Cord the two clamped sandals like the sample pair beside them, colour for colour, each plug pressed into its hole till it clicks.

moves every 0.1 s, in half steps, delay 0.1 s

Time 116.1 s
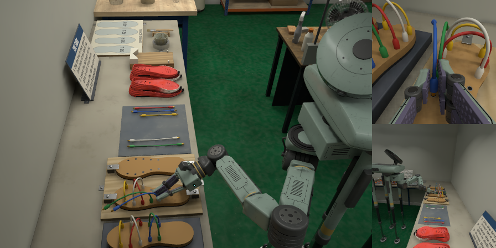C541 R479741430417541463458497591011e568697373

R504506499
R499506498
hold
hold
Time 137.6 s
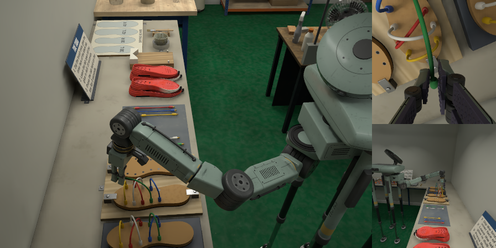C541 R448716434479598500452490413011e537693397

R578496565483574519500e544510450
R582498550482572517500
R581502538478576519500
R572506519472578520500e546522456
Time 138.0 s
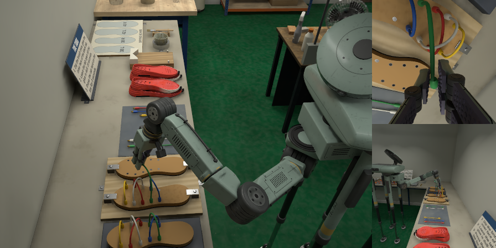C541 R465715447464593502417469454011e546696386

R564508505467580522500e552522454
R551512496463580525500e552530456
R535518490461576525500e551532461
R518522491457576524500
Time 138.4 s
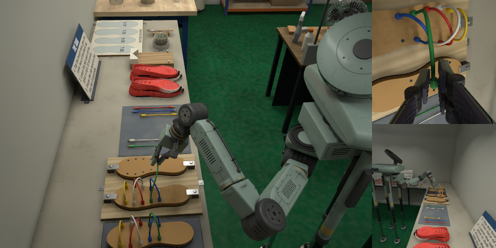C541 R478717448449586504416449518011e558702377

R509524493453574526500
R503526495451570526500
R502526491447570527500e547524474
R503524489445566528500
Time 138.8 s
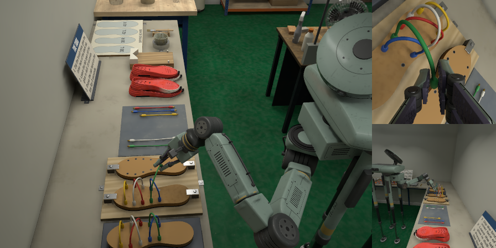C541 R480722447436577506451453574011e566709372

R504526486442564529500
R503530487444558528500
R499532488449550525500
R495538489465534516500
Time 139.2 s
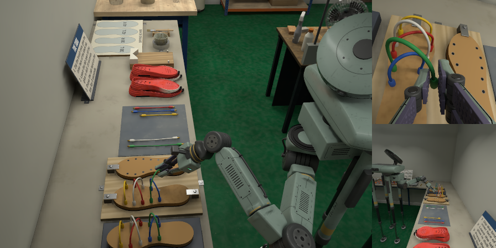C541 R480729444425565508499486599011e577714367

R490544488481518507500
R490536488492506502500
R493522491
R498510494500500500500
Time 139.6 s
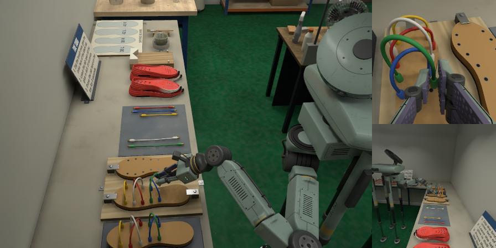C541 R478737442422562509512500599011e580718367

hold
hold
hold
R499504498
R499510498
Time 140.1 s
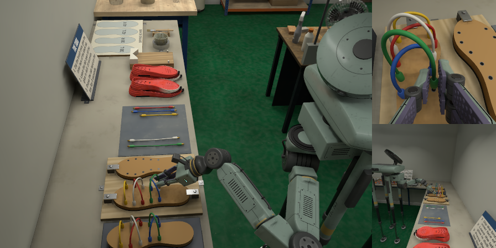C541 R478737441422562509512500599011e581719366

R499512498
R500510500
R500508500
R500508500
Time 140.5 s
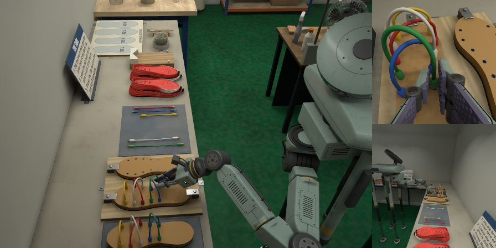C541 R478740441422562509512500599011e581721366

R500508500
R500510500
hold
hold
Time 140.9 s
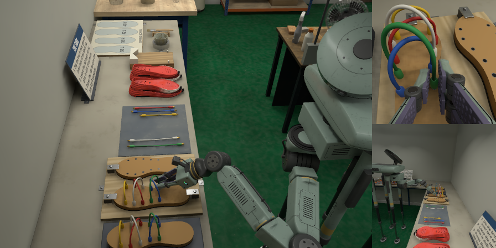C541 R478740441422561509512500599011e582721366

R500510500
R499516502
R499520502
R498524501
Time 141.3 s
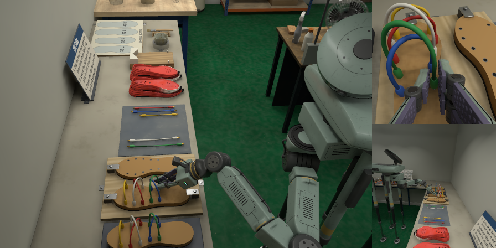C541 R478741441421561509512500599011e582722366

R498528501
R498532501
R498530501
hold
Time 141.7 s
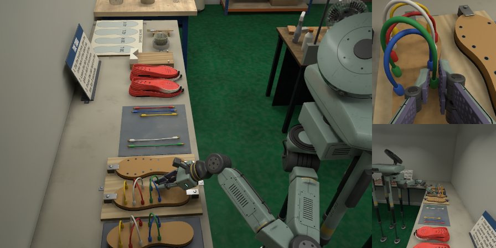C541 R478742441420560509512500599011e582724366

R498514501
R498504501
R498500501
R498498501
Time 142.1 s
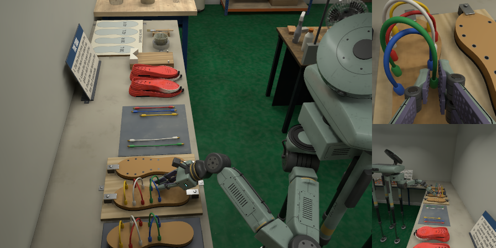C541 R478742441422562509512500599011e582722366

hold
hold
R500496500501500502510
R500496500501500502509
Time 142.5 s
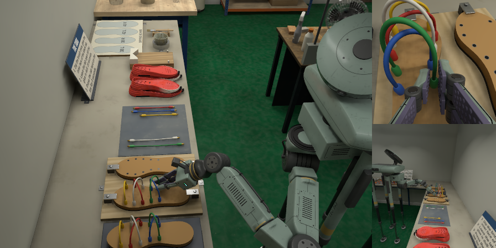C541 R478742441422562509511500599011e582722366

hold
hold
hold
R500502500
R506500498499500496500
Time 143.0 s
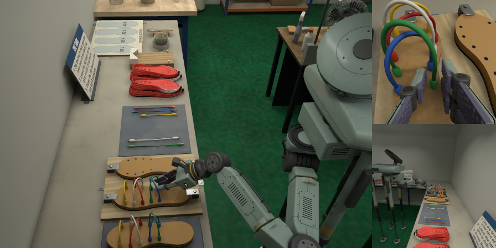C541 R478742441422562509512500599020e582722366

R516494498500500492500
R531486498498500484500
R542482501497500474500
R538480518499496465500e468422511
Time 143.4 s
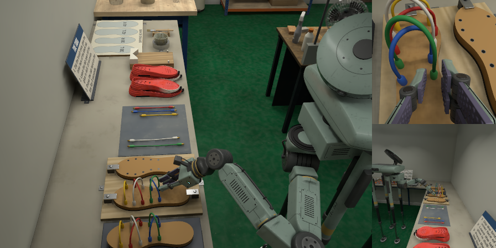C541 R484739441430571508511500599020e582715366

R519480547501494460500
R504482574500494463500
R495488593500494469500
R494494599500494477500e394448567
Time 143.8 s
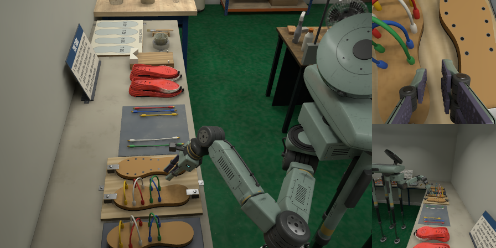C541 R486736456451587506506497600020e562699375

R495498601499496482500e405456570
R496500603500496484500e411464577
R497502601500496485500e421470580
R497500602501498487500
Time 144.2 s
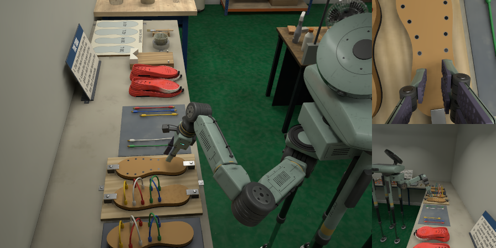C541 R485736478462593504502497600020e542691392

R496500605501498487500
R497502601500496485500e438484592
R497500602500496485500
R497498602501496487500
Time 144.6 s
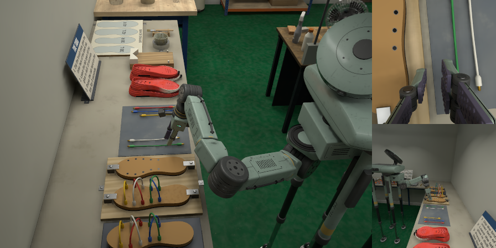C541 R485736501473596503499497600020e527687413

R497500602501496487500e457500597
R497502602500498485500e464500601
R497500601501498487500e470502602
R496500603501496487500e476506606
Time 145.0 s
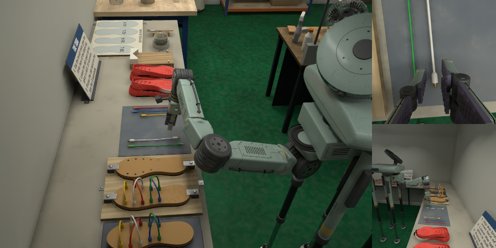C541 R484735523483599502497497600020e519687436

R496502603501496487500e483510609
R497506601500496485500e489514609
R499514592500496485500e496518603
R499526585500496485500e500524598
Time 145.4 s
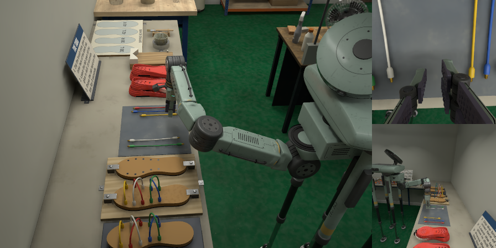C541 R483737545495600501493499600020e516690460

R498540573500496485500
R497540557501496487500
R498532538500498492500
R500518521501498496500
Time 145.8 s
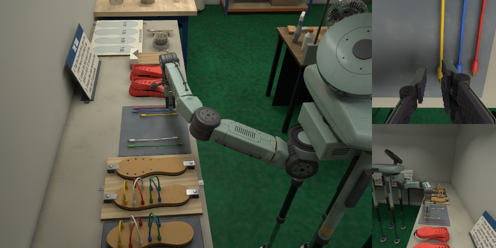C541 R483745558505600500490500600020e517697476

R500508508
R499502502500500500500
hold
hold
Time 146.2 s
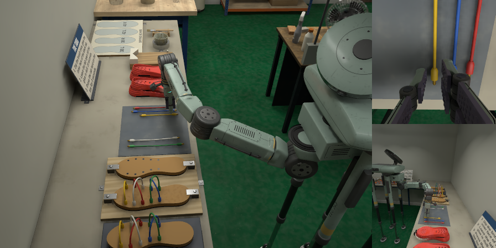C541 R483746559506600500490500599020e517698478

R500518500
R500536500
R500540500
R500530500e498508492
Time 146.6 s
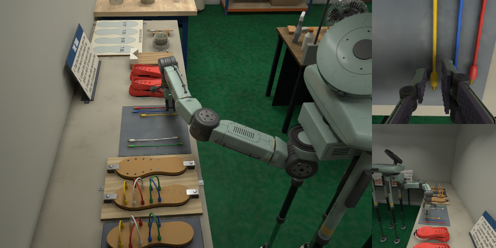C541 R483752559506600500490500599020e516701477

R500514500
R500504500
hold
R500500500500500500480
hold
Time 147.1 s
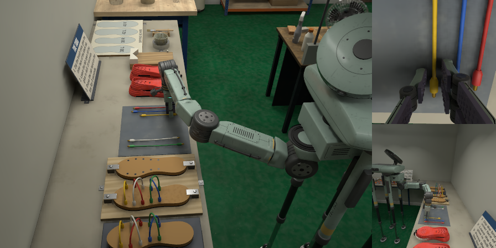C541 R483754559506600500490500600020e516701477

hold
hold
hold
hold
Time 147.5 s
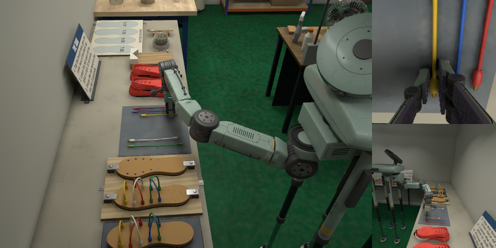C541 R483754559506600500490500600011e516701477

hold
hold
R500488500
R500474500500500506500
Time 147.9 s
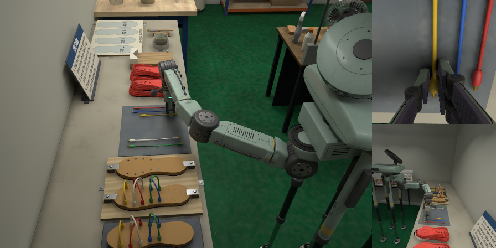C541 R483753559506600500490500600010e516701477

R498458501500500521500
R498444499497502540500
R495438495493500558500e515428471
R490440488493500571500e515434471
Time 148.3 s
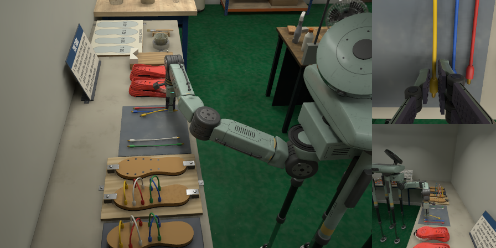C541 R482743559484599499491500600010e518690473

R479446460492500575500e506460453
R469450434492500577500e497480438
R460456409493500572500e492496419
R459464397495500564500e498494409
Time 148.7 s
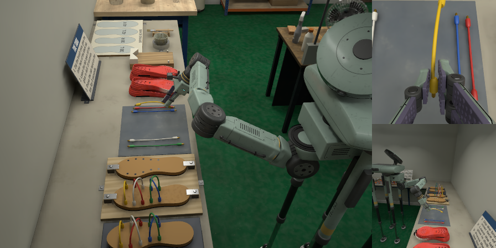C541 R477732548433574494491500600010e518684459

R456476388496500547500e505490399
R458488385497500526500e503514391
R458496387497500513500e507526390
R457500381498498509500
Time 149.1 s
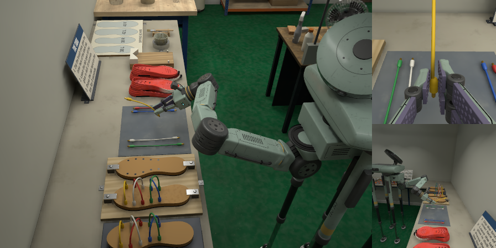C541 R468727524415551493491499600010e519686435

R459500383500498506500
R460500387501500504500
R460500385499500504500
R459500383500500506500e556504401
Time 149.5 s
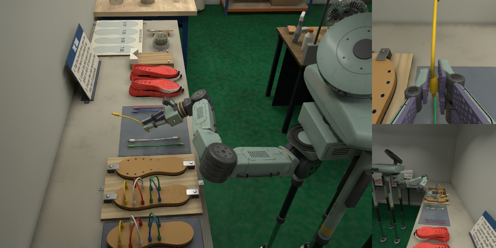C541 R459727499412547492491499600010e528688412

R459500383500500506500
R460500385500500506500
R460510395
R462522409501498504500
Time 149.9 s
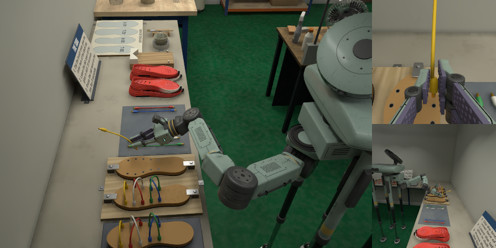C541 R451727473410544493491499600010e541691393

R466538431
R474550458
R486542479
R495526491
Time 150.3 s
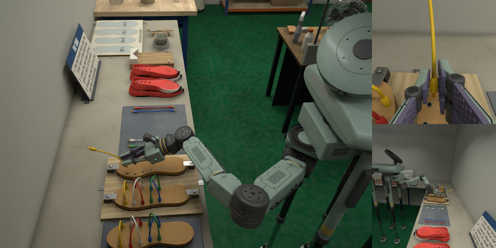C541 R444736460410542492490498600010e544697388

R502512499
hold
R500500500
hold
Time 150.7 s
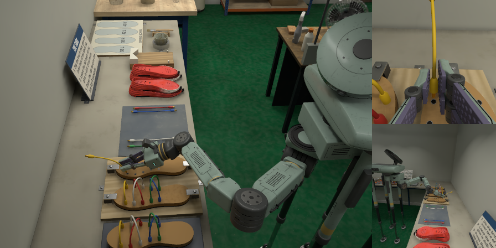C541 R444738460410542492490498599010e544698387

hold
hold
hold
hold
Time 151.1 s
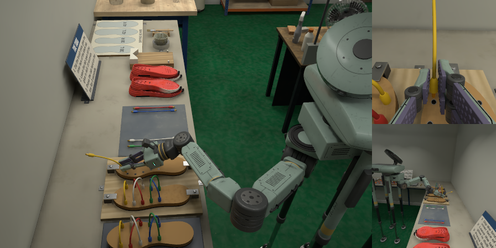C541 R444738460410542492490498599010e544698387

hold
hold
hold
hold
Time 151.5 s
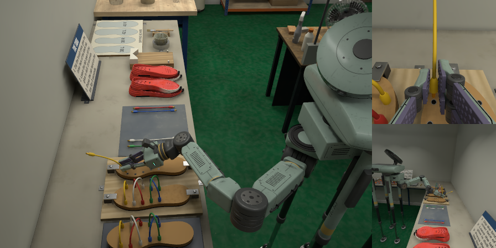C541 R444738460410542492490498599010e544698387

hold
hold
hold
R502506501
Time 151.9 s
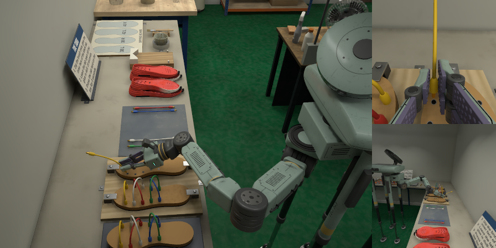C541 R444738460410542492490498599010e544698387

R504510501
R502510501
R502508499
R502508499
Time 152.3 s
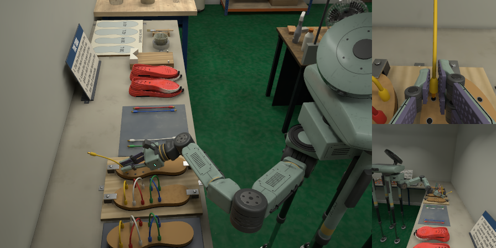C541 R445740460410542492490498600010e544700387

R504508499
R506506500
R511504501
R515504502
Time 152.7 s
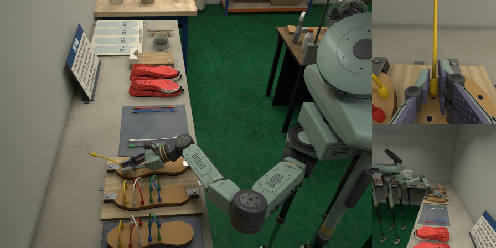C541 R445741460409541492490498600010e544700387

R516506500
hold
R502508499
hold
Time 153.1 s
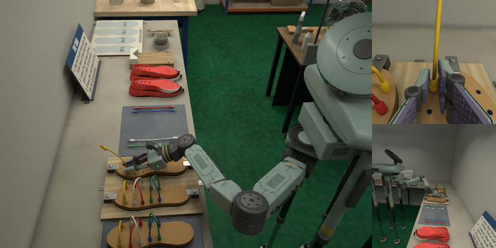C541 R447740460409541492490498600010e545700386

hold
hold
hold
hold
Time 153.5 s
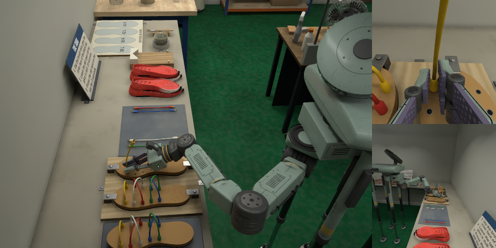C541 R447741460409541492490498600010e545700386

hold
hold
hold
hold
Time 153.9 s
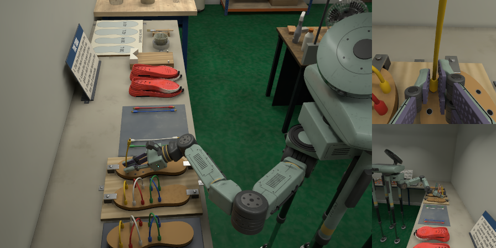C541 R447741460409541492490498600010e545700386

hold
hold
hold
hold
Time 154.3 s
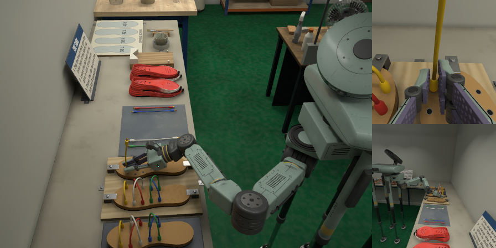C541 R447741460409541492490498600010e545700386

hold
R499510498
R501514498
R499520498499500498500
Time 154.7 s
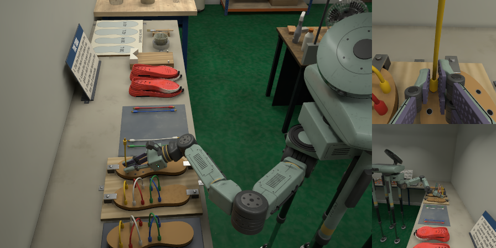C541 R447741460409541492490498600010e545701386

R499524498
R499528498
R499532498
hold
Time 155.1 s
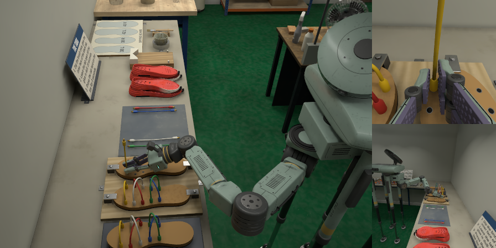C541 R447742460408539492491498600010e545702386

hold
R499512498
R499504498e502482501
R499498498e502482501
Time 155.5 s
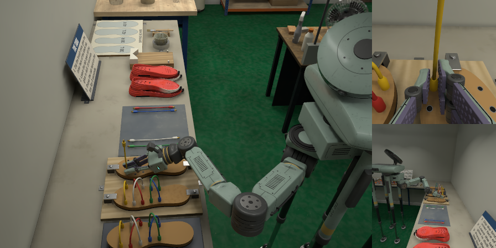C541 R447743460409541492491498600010e545701386

R499496498
hold
hold
R500496500498500501510
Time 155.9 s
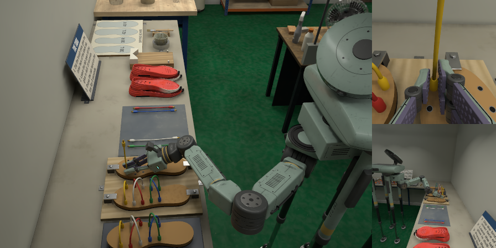C541 R447743460410542492491498600010e545700387

hold
hold
hold
R506500500501500498500
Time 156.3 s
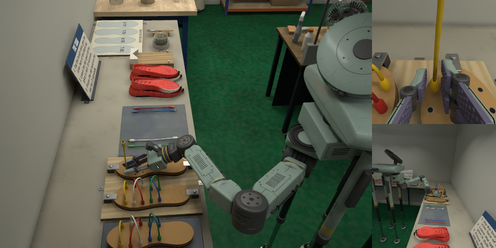C541 R447742460410542492491499600020e545700387

R519494503501500496500
R535486505501498489500
R548478507505496482500
R545474504512490470500
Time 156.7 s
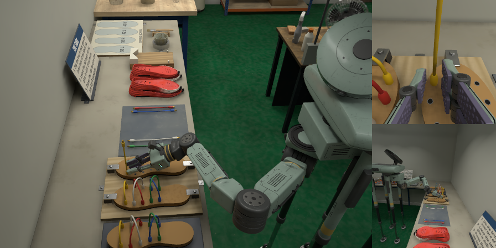C541 R452740461412547492490498599020e547695386

R534476501524478454500
R521478502534466443500
R515476502540458435500
R513474503544450440505
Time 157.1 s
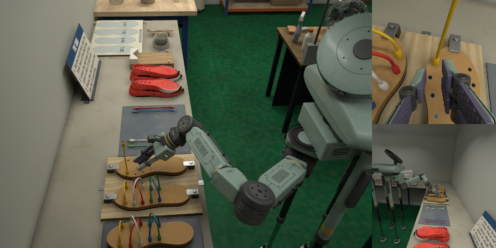C541 R459734461436577490468486594020e544690391

R511474503543440453500e468496534
R509472504538430466500e477490529
R509472502534420480500e486486523
R509472502532414489500e494486514
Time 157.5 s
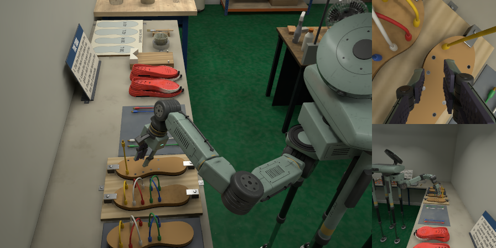C541 R462728462468595496424477560025e538688397

R507474502532416495500e501488504
R501474502539418506500e515496486
R496478501543426521500e533508462
R494480500545430535500
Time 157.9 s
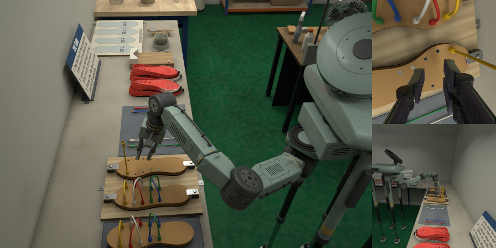C541 R463723462468595503405468497026e542688394

R490480501545432543500
R490480501546434545500
R490480501546434547500
R492480500548434547500
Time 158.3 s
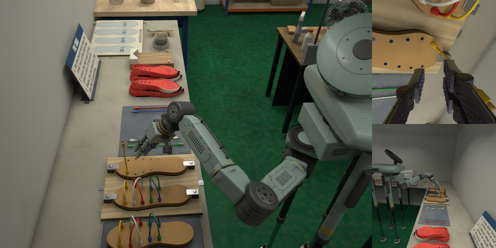C541 R461718462436576507436452440025e550692384

R491482498548436547500
R489486499547444551500
R489492499545460556500e488558495
R490498501544472562500e491580490
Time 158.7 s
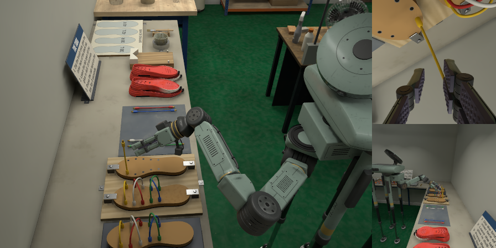C541 R459715462411546496486465407025e549702383

R492502500541482563500
R496502501533490557500
R498502501523494544500
R498502501513496525500
